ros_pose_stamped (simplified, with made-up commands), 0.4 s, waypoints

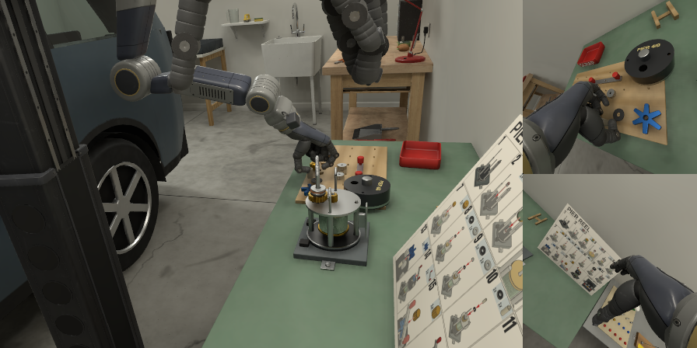R 369 -393 1248, 0 0 -100, 100 0 0, 96, tips 15 -12 123, 21 106 124, 4 106 125, -13 107 122, -28 104 102. L 420 217 889, 0 0 -100, -92 -38 0, 17, tips 17 -24 106, 18 -69 108, 6 -44 71, -10 -41 62, -21 -39 56. Base. Camera 389 -649 1288, -11 90 -42, 99 8 -8
right_pose: {position: {x: 0.3688, y: -0.3929, z: 1.2478}, orientation: {x: -0.707, y: -0.707, z: 0.000, w: 0.002}}
right_gripper: {position: 0.0960}
right_thumb: {thumb_x: 0.0149, thumb_y: -0.0120, thumb_z: 0.1231}
right_index: {index_x: 0.0211, index_y: 0.1056, index_z: 0.1242}
right_middle: {middle_x: 0.0039, middle_y: 0.1063, middle_z: 0.1253}
right_ring: {ring_x: -0.0126, ring_y: 0.1067, ring_z: 0.1216}
right_little: {little_x: -0.0282, little_y: 0.1043, little_z: 0.1022}
left_pose: {position: {x: 0.4196, y: 0.2172, z: 0.8889}, orientation: {x: -0.831, y: 0.556, z: 0.000, w: 0.001}}
left_gripper: {position: 0.0172}
left_thumb: {thumb_x: 0.0171, thumb_y: -0.0243, thumb_z: 0.1064}
left_index: {index_x: 0.0175, index_y: -0.0695, index_z: 0.1079}
left_middle: {middle_x: 0.0063, middle_y: -0.0437, middle_z: 0.0713}
left_ring: {ring_x: -0.0096, ring_y: -0.0408, ring_z: 0.0624}
left_little: {little_x: -0.0214, little_y: -0.0391, little_z: 0.0563}
base: {forward: 0.0000, left: 0.0000, turn_left: 0.000}

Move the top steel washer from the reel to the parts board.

left_pose: {position: {x: 0.4196, y: 0.2169, z: 0.9067}, orientation: {x: -0.831, y: 0.556, z: 0.000, w: 0.000}}
left_gripper: {position: 0.0175}
left_thumb: {thumb_x: 0.0171, thumb_y: -0.0251, thumb_z: 0.1068}
left_index: {index_x: 0.0176, index_y: -0.0699, index_z: 0.1078}
left_middle: {middle_x: 0.0063, middle_y: -0.0437, middle_z: 0.0741}
left_ring: {ring_x: -0.0095, ring_y: -0.0408, ring_z: 0.0652}
left_little: {little_x: -0.0207, little_y: -0.0388, little_z: 0.0587}
